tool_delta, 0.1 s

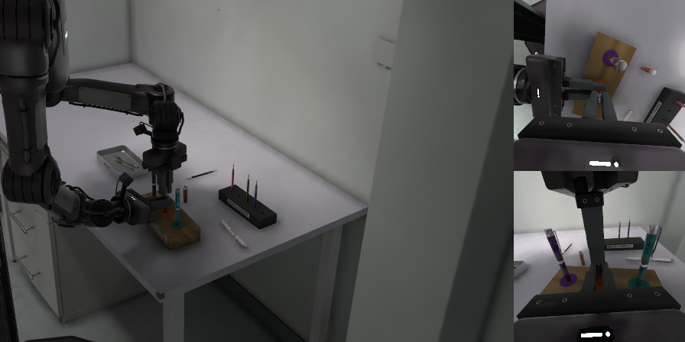R -185 923 1478, 71 21 68, 69 0 -72, 10. L -186 886 1479, 0 100 0, 66 0 75, 8. Base. Camera 998, 3 48 87, 100 -6 0

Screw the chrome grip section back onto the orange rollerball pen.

R500500500500500500491 L500500501500500500515 B500500500
